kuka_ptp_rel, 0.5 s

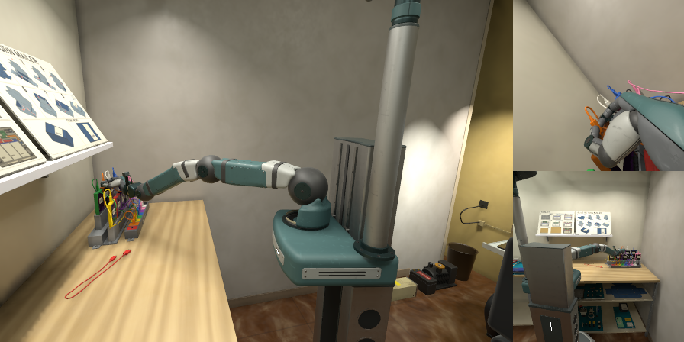R joints 29 81 37 -28 82, 865 -409 202, 99 13 -9, 14 -98 12, 0, tips 24 39 104, 18 57 108, 7 45 63. Torso joints 650. Base. Camera 251 696 501, -6 -98 -20, -100 6 3

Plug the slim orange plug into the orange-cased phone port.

PTP_REL {A1 0.00, A2 0.81, A3 -1.15, A4 0.41, A5 -1.05}
